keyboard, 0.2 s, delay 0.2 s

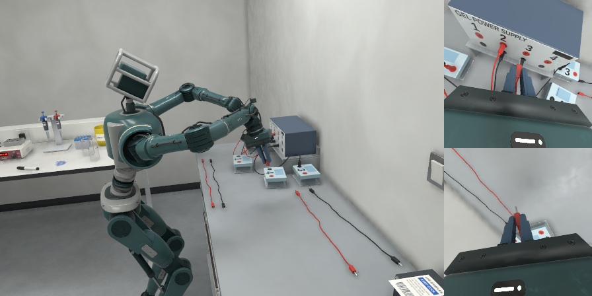R 147 569 1382, 31 94 -13, -87 33 36, 11. L 172 561 1782, 68 70 19, 28 -1 -96, 11. Base. Camera 765, -2 34 94, 100 6 0

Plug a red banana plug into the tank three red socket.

R> x11 L> d11 f14 w1 x11
